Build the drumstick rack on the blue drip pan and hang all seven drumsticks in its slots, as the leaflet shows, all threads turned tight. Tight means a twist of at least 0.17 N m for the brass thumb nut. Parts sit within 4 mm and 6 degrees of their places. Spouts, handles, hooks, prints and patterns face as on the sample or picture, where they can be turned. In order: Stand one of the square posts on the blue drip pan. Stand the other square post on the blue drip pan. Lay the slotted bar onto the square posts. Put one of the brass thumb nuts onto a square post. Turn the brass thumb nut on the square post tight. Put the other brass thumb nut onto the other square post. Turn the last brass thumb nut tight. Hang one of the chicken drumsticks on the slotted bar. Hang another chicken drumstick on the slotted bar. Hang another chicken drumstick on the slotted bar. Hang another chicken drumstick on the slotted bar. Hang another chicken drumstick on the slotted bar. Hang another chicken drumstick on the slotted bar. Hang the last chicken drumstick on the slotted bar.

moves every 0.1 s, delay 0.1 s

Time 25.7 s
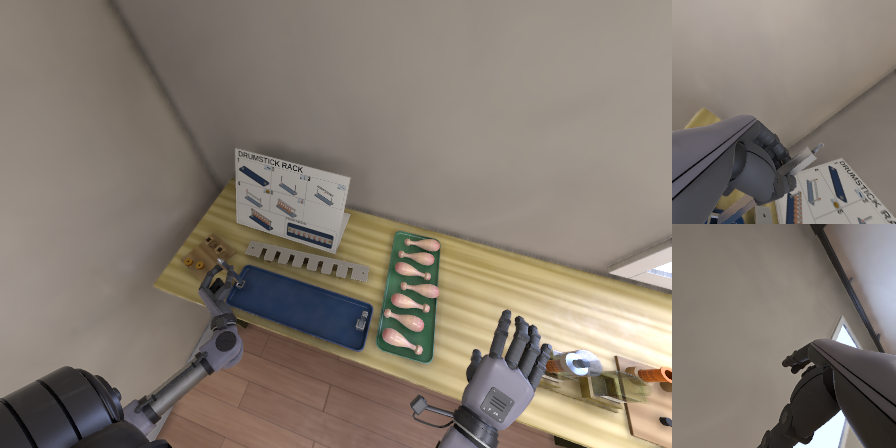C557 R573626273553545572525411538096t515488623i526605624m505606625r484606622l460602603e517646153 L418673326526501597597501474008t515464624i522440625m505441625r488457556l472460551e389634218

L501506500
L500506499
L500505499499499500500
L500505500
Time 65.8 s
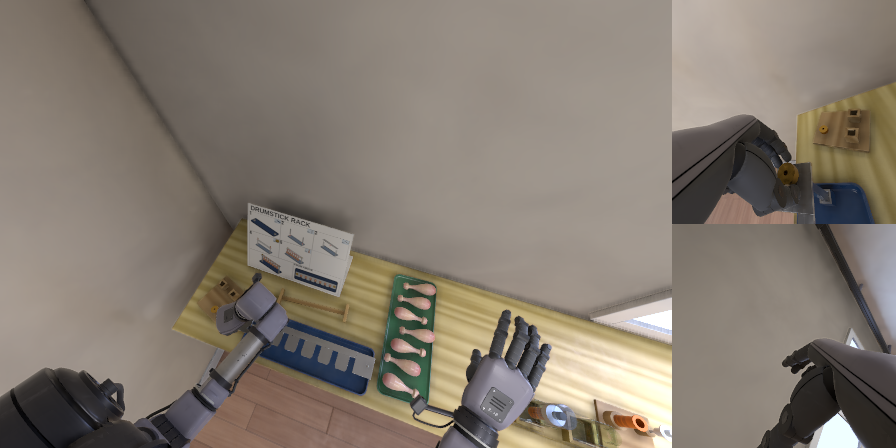C557 R574631272553545571525411538096t515488623i526605624m505606625r484606622l460602603e517651152 L423711298500600500599500515031t515476624i523430625m505430626r489460566l473463559e418653227

Lt500496500i499505500m500506500
L500500499500503500500t500496500i500505500m500505500
L500500499500506500500t501492498i500505499m500504498r500500499
L500500499500511500500t502478493i499510496m500510495r500500497l500500498
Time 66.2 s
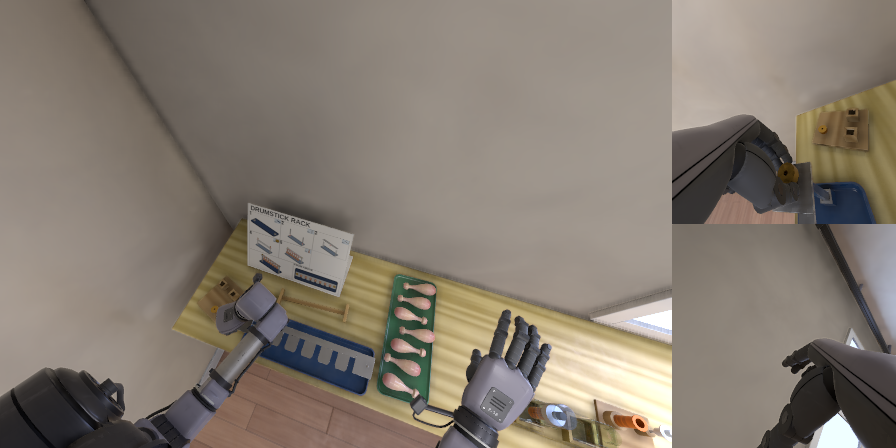C557 R574631272553545571525411538096t515488623i526605624m505606625r484606622l460602603e517651152 L423711298500600500599500512023t515473624i522435626m505436626r489460566l473463559e418653227

L500500500500521500500t503466486i499516494m500515492
L500500500500531500500t503466485i499517493m500516492r500500497l500500497
L500500500500540500500t503466486i499518494m500518492r500500497
L500500500501546500500l500500498
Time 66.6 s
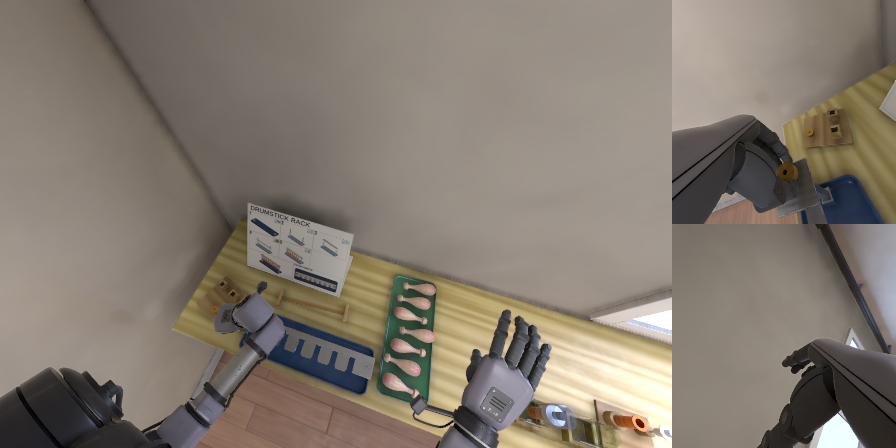C557 R574631272553545571525411538096t515488623i526605624m505606625r484606622l460602603e517651152 L423711298500600499598500482018t516470624i522437625m505437625r489460563l473463557e416651220

L499500499501549499500r500500497l500500498
L499500499500550499500t502468486i499516494m500516492r500499497l500500498
L499500500500549499500t502472489i499514495m500514494l500499498
L500500500501549499500t501475491i499513496m500513495r500499497l500499498
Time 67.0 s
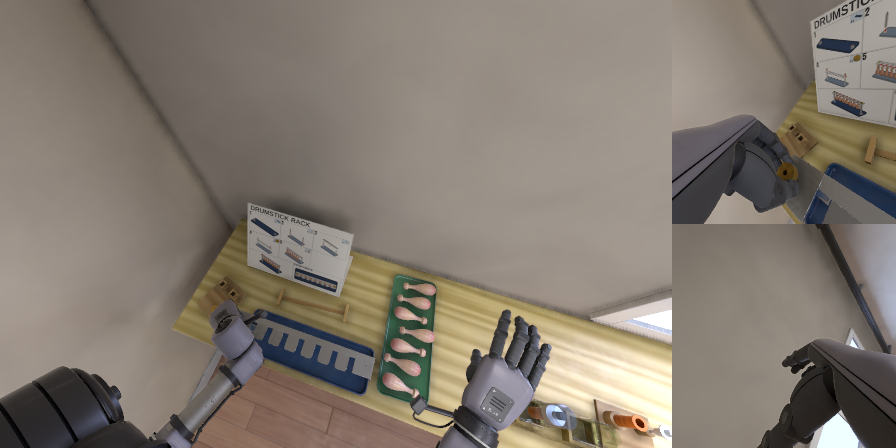C557 R574631272553545571525411538096t515488623i526605624m505606625r484606622l460602603e517651152 L423711298500600499563499422018t516470624i522437625m505437625r489459559l473463554e404642208

L500500499501549499500t501477492i499512496m500512495l500499498
L499500499500550499500t501478492i499511496r500499498l500499498
L499500499500550499500t501480493i499510496m500511495
L500500500500549499500r500499499l500499499
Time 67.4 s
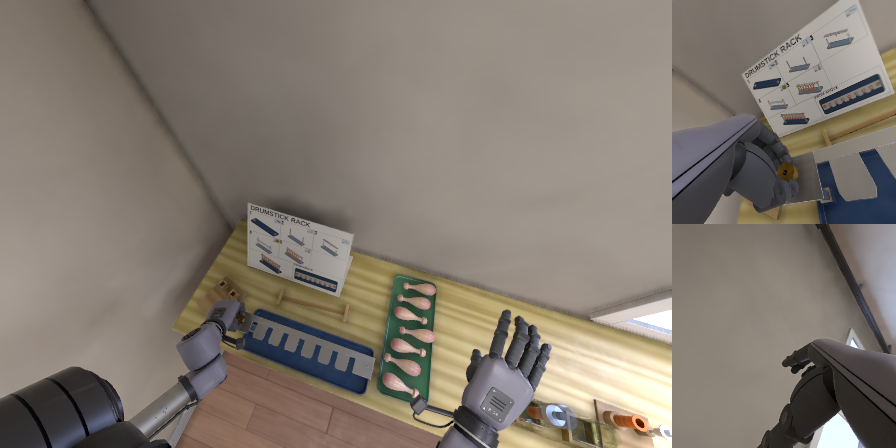C557 R574631272553545571525411538096t515488623i526605624m505606625r484606622l460602603e517651152 L423711298499600499492499400019t515471624i522437625m505437626r488458556l473461552e383630211

L499500500500545499500t501478492i499511496m500512495l500499499
L499499500500542499500t502472489i499514495m500515493
L500499500499541499500t502468487i499516495m500516493
L500500500499539500500m500517492
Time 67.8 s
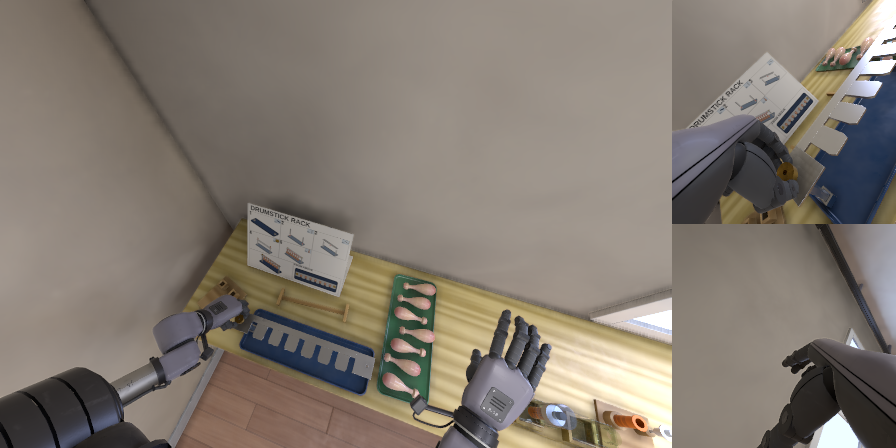C557 R574631272553545571525411538096t515488623i526605624m505606625r484606622l460602603e517651152 L423711298500600500431500428019t515471624i522437625m505437625r488457556l472460551e367618226

L499500500499538500500i499516494
L499500500499539500500
L499499500499541500500t503470488i499514495m500515493
L500499500499544499500t502472490i499513496m500514494
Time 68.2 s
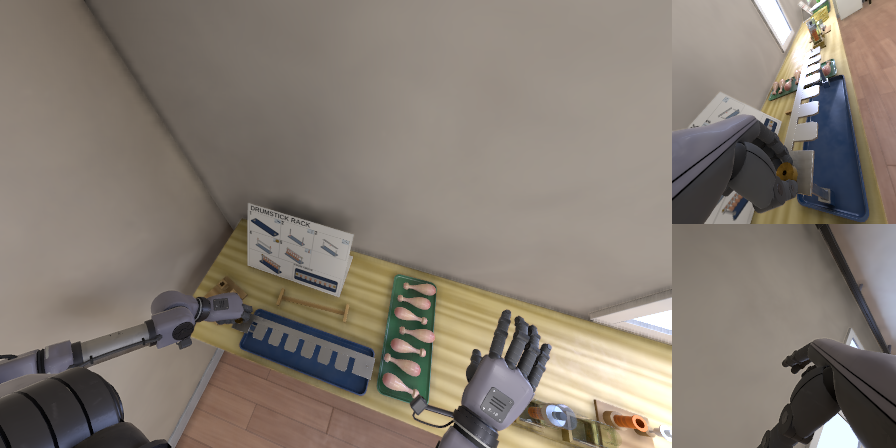C557 R574631272554545571525411538096t515488623i526605624m505606625r484606622l460602603e517651152 L423712298499600501403499477018t515471624i522438625m505437625r488457555l472460551e360609249

L501499500498546499500t502473490i499512496
L501499500499550500500t502474490m500513494
L500499500499549500500t502476491i499512496
L500499500499550500500t502477492m500512495
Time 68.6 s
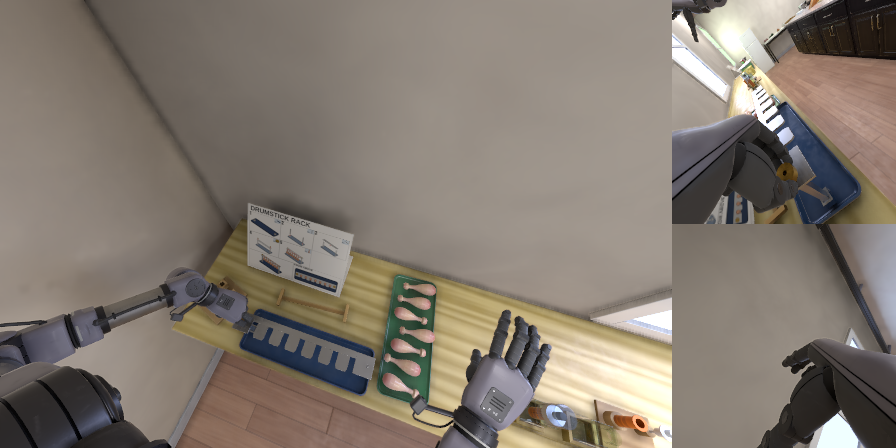C557 R574631272554545571525411538096t515488623i526605624m505606625r484606622l460602603e517651152 L423712298500600501415500553019t515471624i522437625m505437625r488457555l472460551e369620258

L500499501499550500500i499511497
L500499501499547501500
L500499501499538501500i499511496
L501499500499527501500
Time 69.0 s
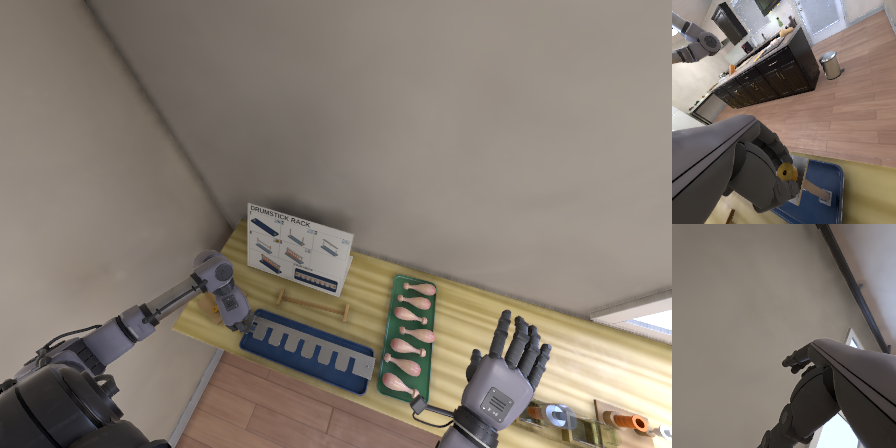C557 R574631272554545571525411538096t515488623i526605624m505606625r484606622l460602603e517651152 L423712298501600500464500593019t515471624i522437625m505437626r488457555l472460551e381634258

L500499500500515501500t502479493
L500499500500504501500t502478493
Lt501482495i499509498m500510496
Li499508498
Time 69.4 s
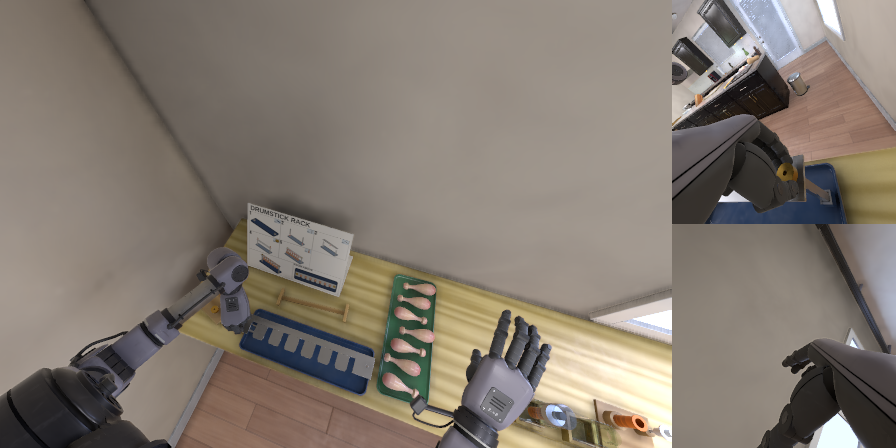C557 R574631272554545571525411538096t515488623i526605624m505606625r484606622l460602603e517651152 L423712298500600500488500599019t515471624i522437625m505437626r488457555l472460551e389640256

Lt501482494
Lt501485496i500507498m500508497
L500499500500499500500t500494499i500503499m500503499
L500499500500498500500t500501500i500499500m500500499
L500500500500496500500m500499500
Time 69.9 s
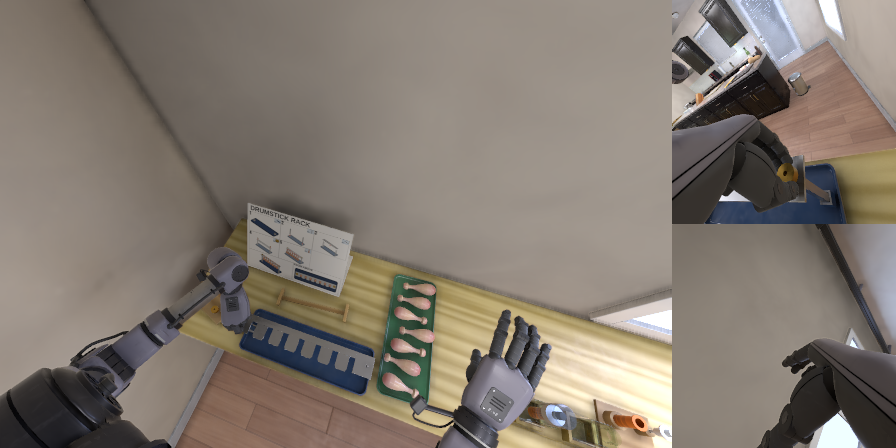C557 R574631272553545571525411538096t515488623i526605624m505606625r484606622l460602603e517651152 L423711298500600500487500599021t514472625i522437626m505436626r488457555l472460551e389640256

L500500500500492500500i500499500
L500500500500481500500t500500499i500499500m500499500
L500500500500468500500t500502500i500498500m500498500
L499500500500457500500t500505500i501494500m500494500r500501502l500501502
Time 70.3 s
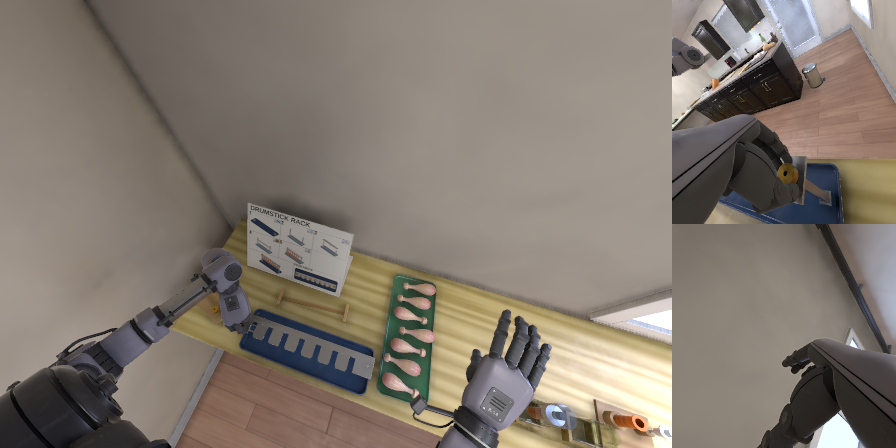C557 R574631272553545571525411538096t515488623i526605624m505606625r484606622l460602603e517651152 L423712298499600500459500591025t514474624i522435626m505434626r488457555l472460551e381633258

L500500500500450499500t501504500m500495499r500501505l500501504
L500499500500446499500t501502500m500497500r500501505l500501505
L500499500500446500500t500499500i500499500r500501505l500501505
L500500500500448500500r500501505l500501504
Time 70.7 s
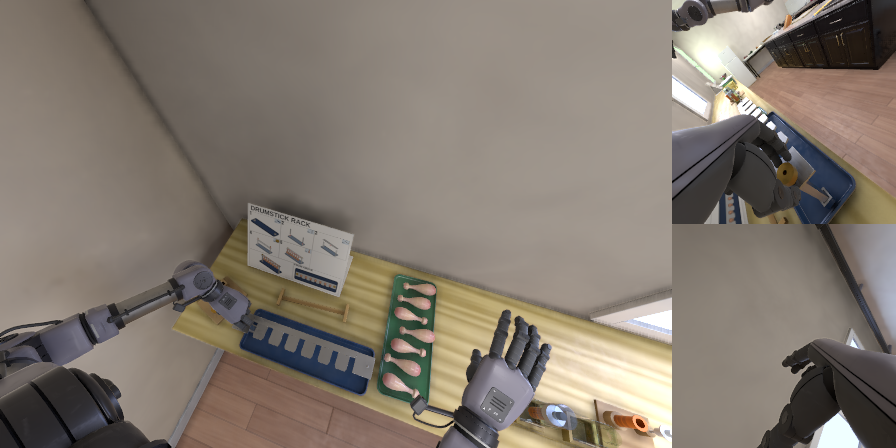C557 R574631272553545571525411538096t515488623i526605624m505606625r484606622l460602603e517651152 L423711298499600499411499545033t515478624i523429626m505430625r488458560l473461555e368619258

L499501500501450500500t500499500i500501500r500501505l500501504
L500500499501455499500
L501499499501466499500
L501500500501471500500
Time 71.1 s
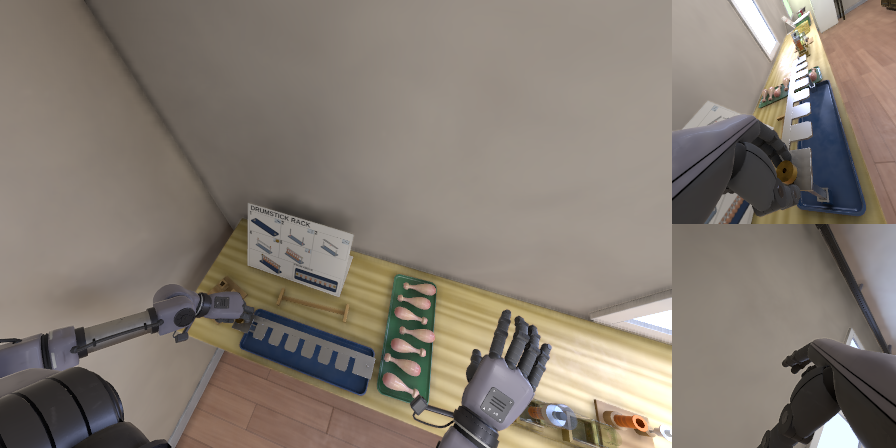C557 R574631272553545571525411538096t515488623i526605624m505606625r484606622l460602603e517651152 L423711298499600498403499477032t515476624i523430626m505430626r489460566l473462559e360608252

L501500500501473500500
L501500499501470500500
L500500500502466500500
L501500500501462500500
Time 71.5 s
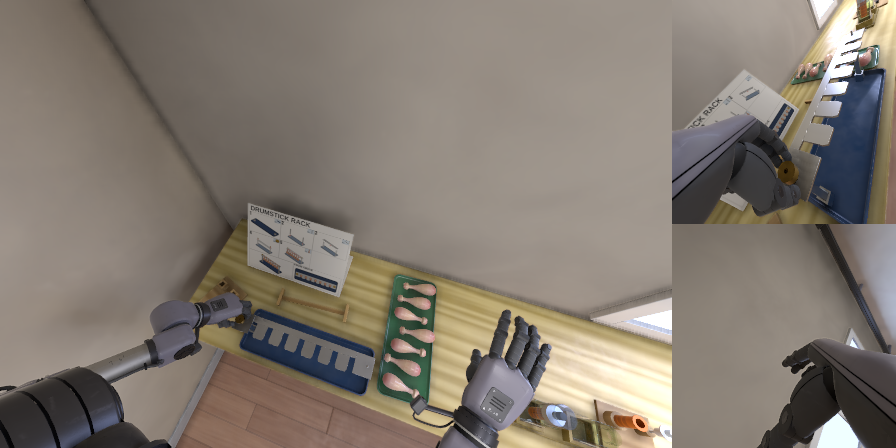C557 R574631272553545571525411538096t515488623i526605624m505606625r484606622l460602603e517651152 L423711298500600498422499437031t515476624i523430626m505430626r489460566l473462560e363614235

L501500500501457501500
L500501500501452501500
L501501500501448501500
L501500501501446501500
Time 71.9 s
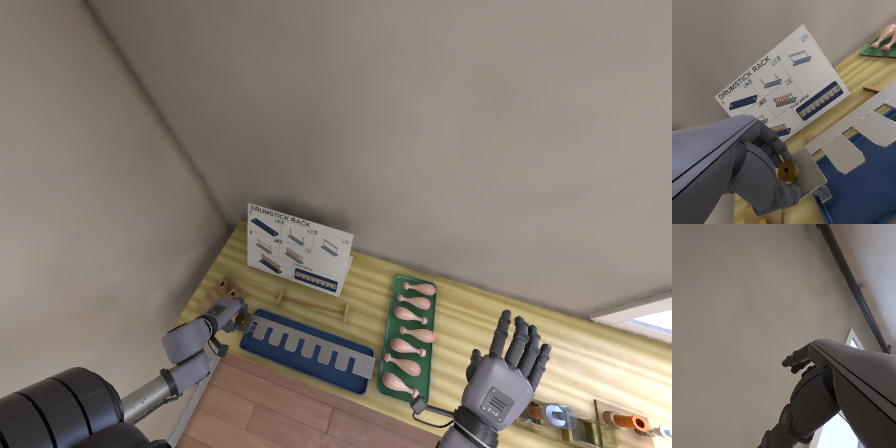C557 R574631272554545571525411538096t515488623i526605624m505606625r484606622l460602603e517651152 L423712298500600498478498402031t515476624i523430626m505430626r489460566l473462560e375625216

L501499501501446501500
L500500500501445501500
L500500500500445501500
L501500500500445501500
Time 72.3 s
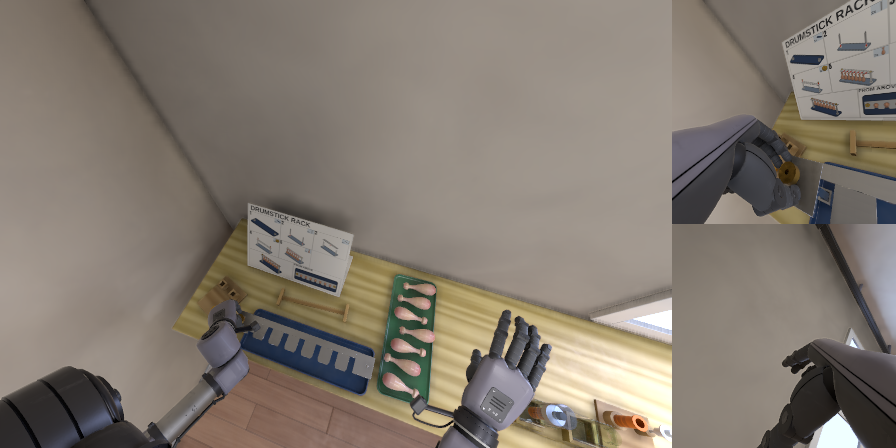C557 R574631272554545571525411538096t515488623i526605624m505606625r484606622l460602603e517651152 L423712298501600500556499417031t515476624i523430626m505430626r489460566l473462560e398639207

L501499500499445502500
L501500500499446502500
L501499500499452501500
L500499500499460501500
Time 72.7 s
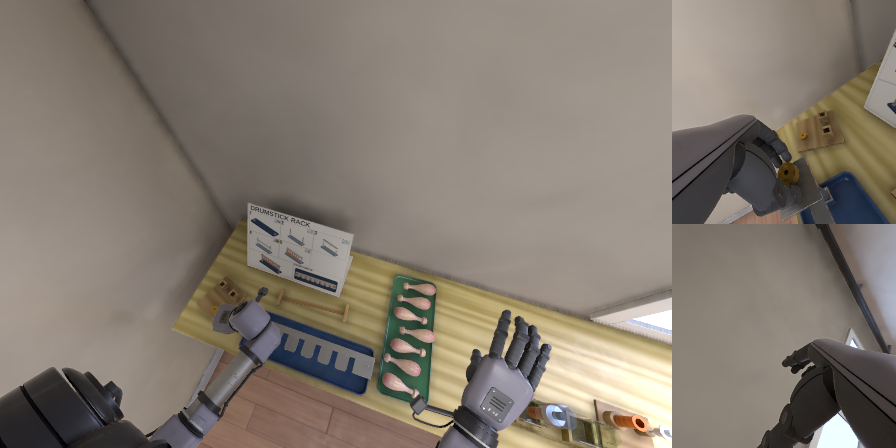C557 R574631272554545571525411538096t515488623i526605624m505606625r484606622l460602603e517651152 L423712298501600500599499484031t515476624i523430626m505430626r489460566l473462560e415650218

L500499500499474501500
L500499500499489501500
hold
hold
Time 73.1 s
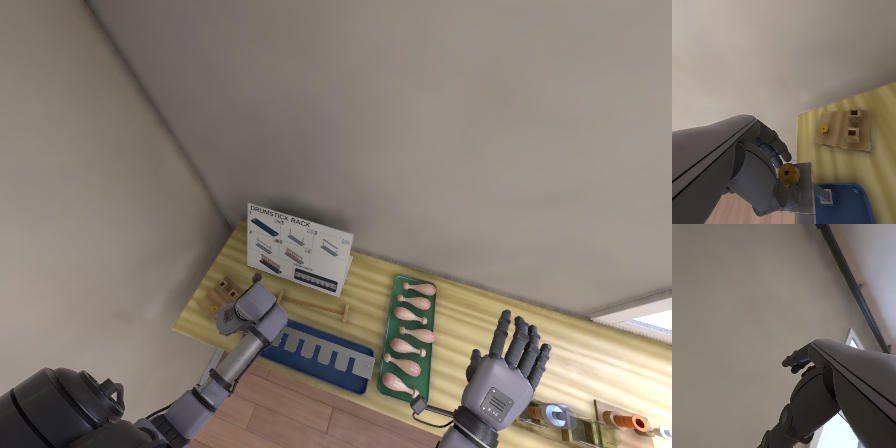C557 R574631272553545571525411538096t515488623i526605624m505606625r484606622l460602603e517651152 L423711298500600500599500516031t515476624i523430626m505430626r489460566l473462560e418653227

Li500502499m500501499
L500501500t500497500i500505499m500505499
L500501500500501500500t500495500i499506500m500506500
L501501500500502500500i500504500
L500500500500503500500t500499500i500504500m500505500
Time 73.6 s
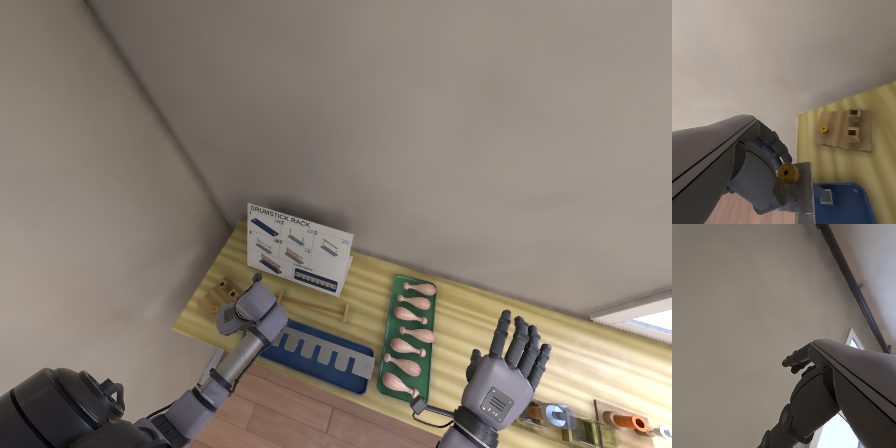C557 R574631272553545571525411538096t515488623i526605624m505606625r484606622l460602603e517651152 L423712298500600500599500515024t515474624i522435625m505435625r489460566l473462560e418653228

L500500500500506500500t501494499i500503499m500502499
L500500500500510500500t502482494i499508497m500507496r500500498l500500498
L500501500500519500500t503470489i499513495m500511494r500500497
L500500500500531500500t502471488i499514495m500512494l500500497
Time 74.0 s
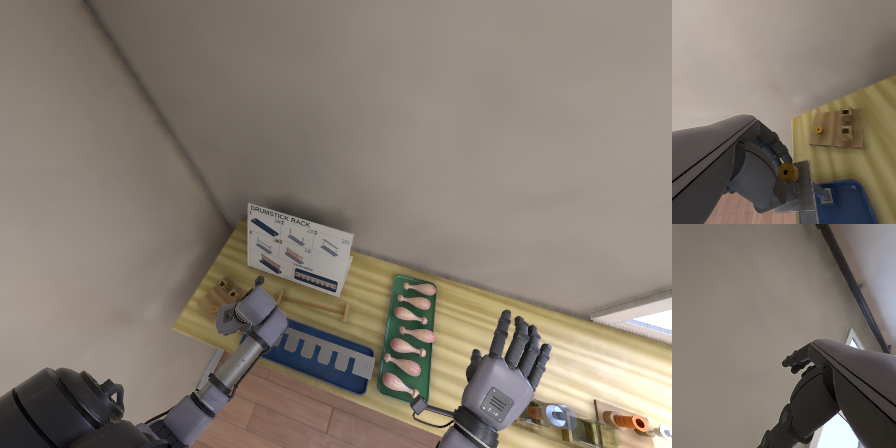C557 R574631272553545571525411538096t515488623i526605624m505606625r484606622l460602603e517651152 L423712298500600499600500502020t516471624i522436625m505437625r489460565l473462559e418652225

L499500499500540499500t502471488i499515495m500513494r500500497
L499500500501545499500t503468486i499517494m500515493r500500497l500500498
L499500500501548500500l500500498
L500500499501550500500r500500497l500500498
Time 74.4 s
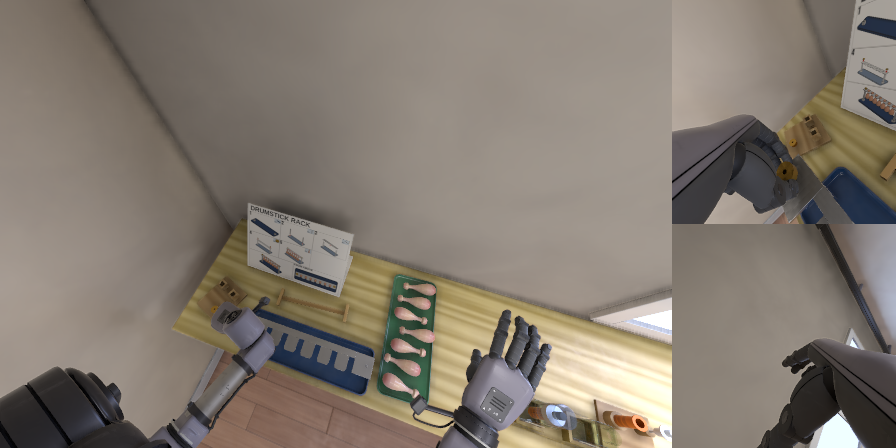C557 R574631272553545571525411538096t515488623i526605624m505606625r484606622l460602603e517651152 L423712298500600499583500444018t516470624i522437625m505437624r489460561l473462556e412648213

L500499499500550499500l500500498
L499500500500549499500
L499500500501550499500t502469486r500499498l500499498
L499500500500550499500
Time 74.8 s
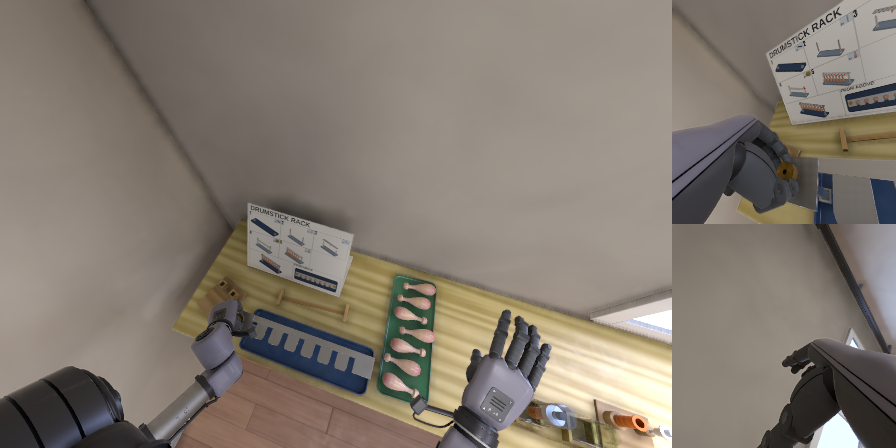C557 R574631272553545571525411538096t515488623i526605624m505606625r484606622l460602603e517651152 L423712298499600499523500403018t516470624i522436625m505437624r488460558l473462554e394637207

L500500500500550499500
L500499500500549499500r500499499l500499498
L499499499500546499500
L499499500500541499500
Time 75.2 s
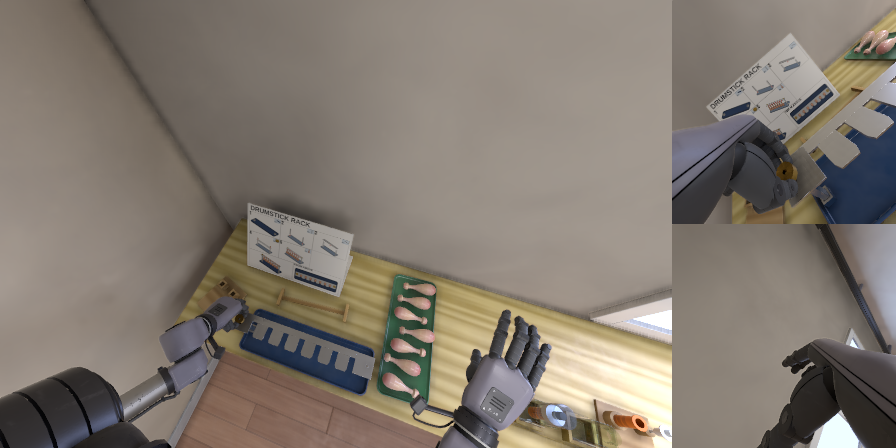C557 R574631272553545571525411538096t515488623i526605624m505606625r484606622l460602603e517651152 L423712298499600500451500413018t515470623i522437625m505437624r488458557l472461552e374624217

L500499501499540499500
L500499500499539500500
L499500500499538500500
L500500500499540500500
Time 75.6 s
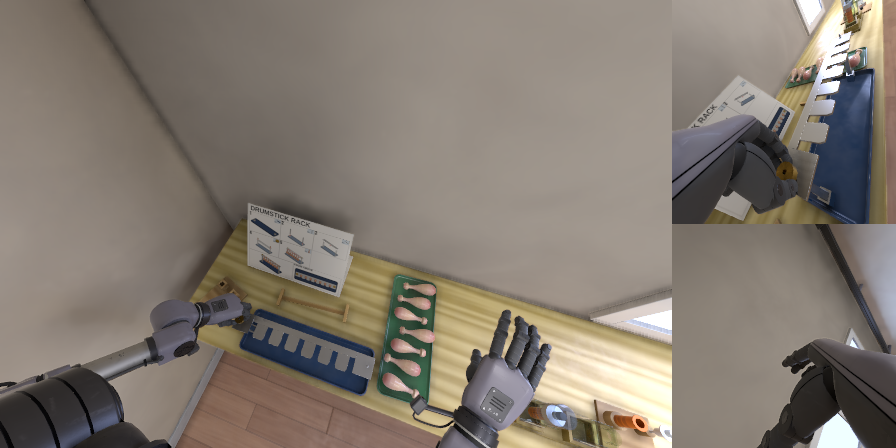C557 R574631272553545571525411538096t515488623i526605624m505606625r484606622l460602603e517651152 L423712298499600500410500456018t515470623i522437625m505436624r488458556l472461551e363614236

L500499500499541500500
L500499500499544500500
L500499500499546499500
L501499500499549499500
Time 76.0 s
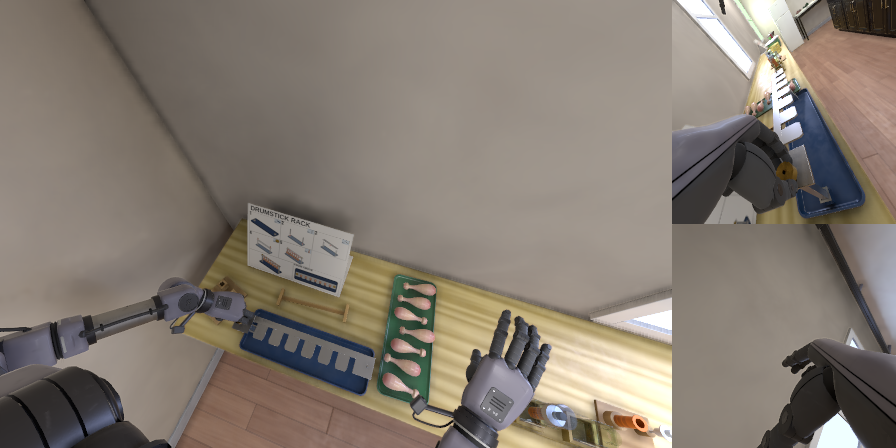C557 R574631272554545571525411538096t515488623i526605624m505606625r484606622l460602603e517651152 L423712298499600501401499517018t515470623i522437625m505436624r488458556l472461551e361609255

L501499500499550500500
L500499500499549501500
L500499500499550501500
L500499501499548500500
